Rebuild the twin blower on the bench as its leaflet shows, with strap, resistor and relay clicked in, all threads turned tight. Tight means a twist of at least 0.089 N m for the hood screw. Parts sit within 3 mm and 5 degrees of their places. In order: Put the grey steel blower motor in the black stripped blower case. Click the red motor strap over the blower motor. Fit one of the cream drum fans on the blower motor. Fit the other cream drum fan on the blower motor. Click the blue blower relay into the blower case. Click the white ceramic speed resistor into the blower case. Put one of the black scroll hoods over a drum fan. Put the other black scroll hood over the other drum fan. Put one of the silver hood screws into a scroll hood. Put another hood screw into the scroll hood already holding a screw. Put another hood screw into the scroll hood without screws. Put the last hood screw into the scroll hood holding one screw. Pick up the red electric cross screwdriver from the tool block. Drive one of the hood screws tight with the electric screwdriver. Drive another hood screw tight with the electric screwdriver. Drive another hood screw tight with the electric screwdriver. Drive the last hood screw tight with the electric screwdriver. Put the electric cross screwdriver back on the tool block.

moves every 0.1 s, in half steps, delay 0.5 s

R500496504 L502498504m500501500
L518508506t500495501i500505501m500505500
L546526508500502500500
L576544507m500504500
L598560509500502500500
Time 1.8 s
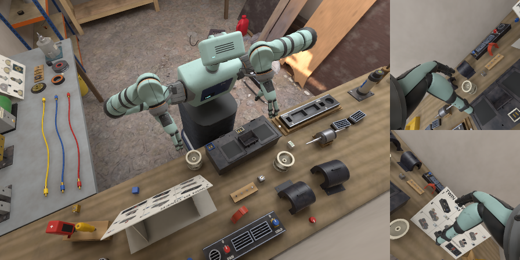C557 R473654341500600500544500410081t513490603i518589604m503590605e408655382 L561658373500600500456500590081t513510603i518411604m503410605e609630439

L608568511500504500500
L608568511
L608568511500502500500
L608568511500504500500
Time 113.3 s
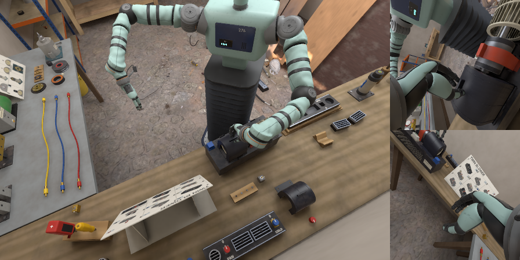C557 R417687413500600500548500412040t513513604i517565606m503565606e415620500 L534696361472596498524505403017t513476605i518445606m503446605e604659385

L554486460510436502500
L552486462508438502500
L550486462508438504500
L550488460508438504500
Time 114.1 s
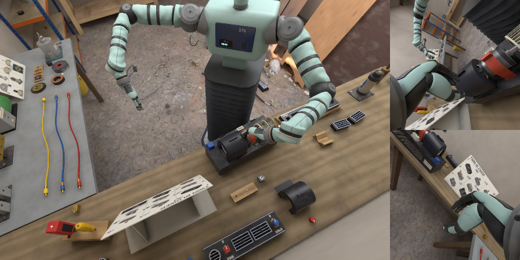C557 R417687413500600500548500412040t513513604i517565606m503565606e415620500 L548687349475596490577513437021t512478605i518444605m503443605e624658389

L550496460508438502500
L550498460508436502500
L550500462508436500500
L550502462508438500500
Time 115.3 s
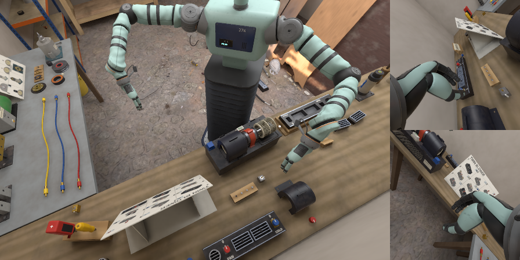C557 R417687413500600500548500412040t513513604i517565606m503565606e415620500 L581688321492599486570515570021t512478605i518444605m503443605e647651400

L534546472508438500500
L534546474508438500500
L532542476508442498500
L524532482506456498500
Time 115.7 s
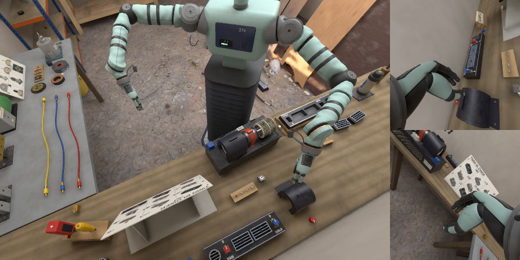C557 R417687413500600500548500412040t513513604i517565606m503565606e415620500 L590698314497600491524509597021t512478605i518444605m503443605e642656398

L516520490504470498500
L508508496502484498500
L502502502
hold
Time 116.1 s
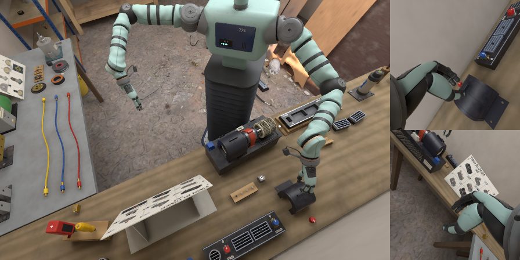C557 R417687413500600500548500412040t513513604i517565606m503565606e415620500 L597707308499600497482503598021t512478605i518444605m503443605e635660395

hold
hold
hold
hold
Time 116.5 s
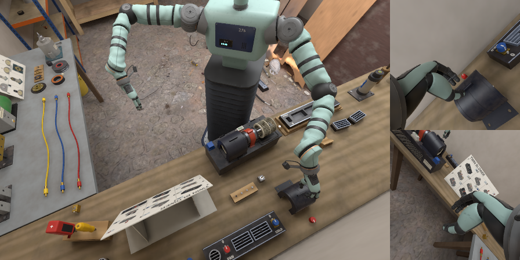C557 R417687413500600500548500412040t513513604i517565606m503565606e415620500 L601713304500600500459500591021t512478605i518444605m503443605e627662392

hold
L500496502
hold
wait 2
L502512498
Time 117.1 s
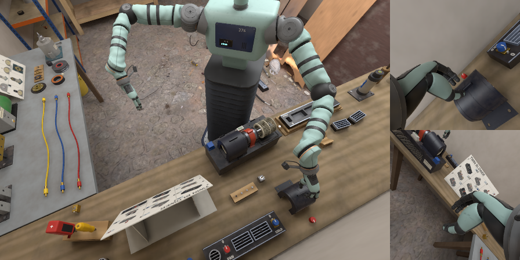C557 R417687413500600500548500412040t513513604i517565606m503565606e415620500 L600713305500600500459500591021t512478605i518444605m503443605e627662392

L502528496
L500530498500500502500
L500524500
L502512502
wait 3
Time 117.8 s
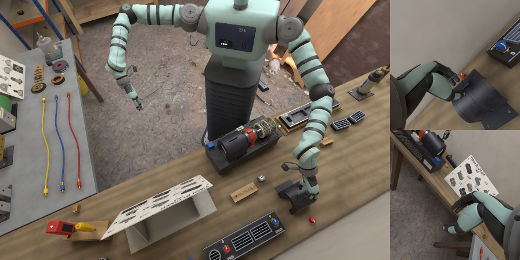C557 R417687413500600500548500412040t513513604i517565606m503565606e415620500 L600716304500600500459500591021t512478605i518444605m503443605e625663392

Lt500494499i500504500m500504500
hold
Lt500494500i500504500m500504500
Li500504500m500504500
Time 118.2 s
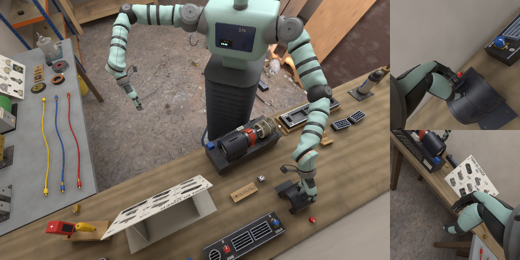C557 R417687413500600500548500412040t513513604i517565606m503565606e415620500 L600720304500600500459500591021t512478605i518444605m503443605e624665392

Lt500497500i500504500m500504500
Lt500496500i500504500m500504500
Lt500495500i500505500m500504500
Li500505500m500504500
Lt500501500m500505500
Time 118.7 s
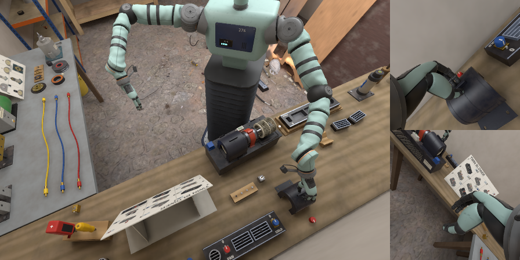C557 R417687413500600500548500412040t513513604i517565606m503565606e415620500 L600720304500600500459500591013t513473604i518448605m503447605e624665392

Lt500496499i500502499m500501500
Lt501491497i499504498m501501499
Lt501485495i499506497m501501498
L502486502i499507497m500503498
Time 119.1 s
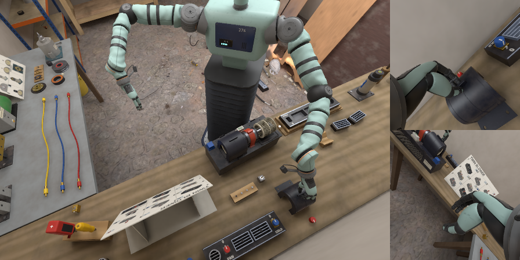C557 R417687413500600500548500412040t513513604i517565606m503565606e415620500 L600720304499600500459500591005t513469605i518452605m503452605e624665392

L502464502i500508497m500504498
L500436502
L500410502
L502408502
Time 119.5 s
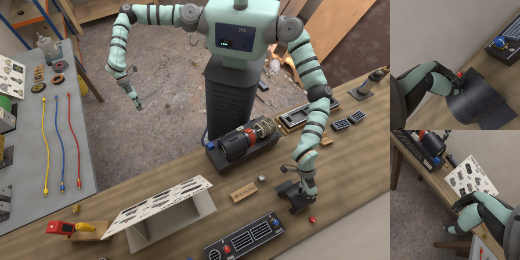C557 R417687413500600500548500412040t513513604i517565606m503565606e415620500 L600720304500600500459500591002t513468605i517454605m503453605e624665392

L502428502
L500454502
L500478502
hold
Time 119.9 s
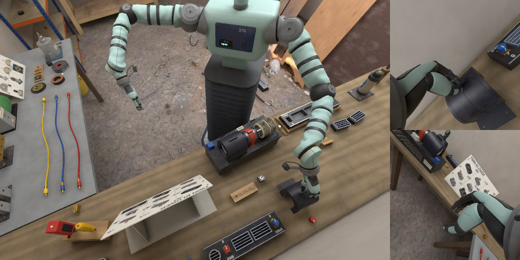C557 R417687413500600500548500412040t513513604i517565606m503565606e415620500 L600707304499600500459500591001t512467604i518454605m503453605e627661391

hold
R502474502
R502450504
R502432504
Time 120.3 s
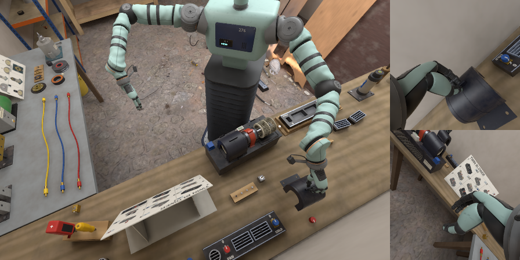C557 R417687413500600500548500412040t513513604i517565606m503565606e415620500 L600697304499600500459500591001t512467604i518454605m503453605e628657390

R500424502
R500436502
R500454502
R502476502
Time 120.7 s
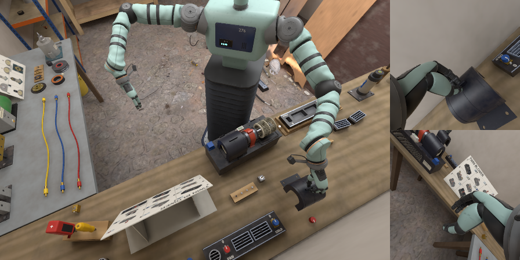C557 R417684413500600500548500412040t513513604i517565606m503565606e415619501 L600697304500600500459500591001t512467604i518454605m503453605e628657390

R502490500 Lt502488495
hold
hold
hold
